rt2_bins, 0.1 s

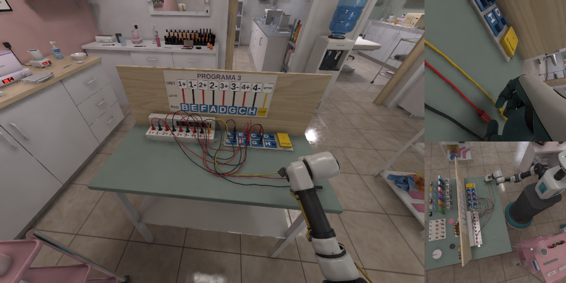R 495 -432 25, -7 -37 -93, 98 -20 0, 10, tips 17 29 107, 17 65 108, 6 43 74, -10 40 66, -21 39 59. Base. Head -6 35. Camera 141 -13 567, 74 -8 -67, -10 -99 1

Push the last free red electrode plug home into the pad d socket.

0 128 128 123 128 128 129 227 128 128 128 128 128 128 128 128 128 128 128 128 128 128 128 128 128 128 128 128
